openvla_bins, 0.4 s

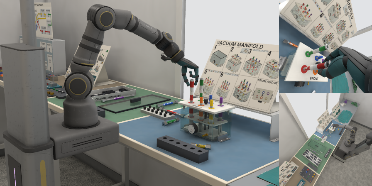R 224 -42 1617, 11 99 -1, 99 -10 13, 10, tips 12 24 104, 13 54 105, 6 38 53. Base. Camera 553, 0 -97 -23

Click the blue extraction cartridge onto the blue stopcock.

123 90 128 128 128 128 56 129 127 128 128 129 128 128 128 133 128 128 128
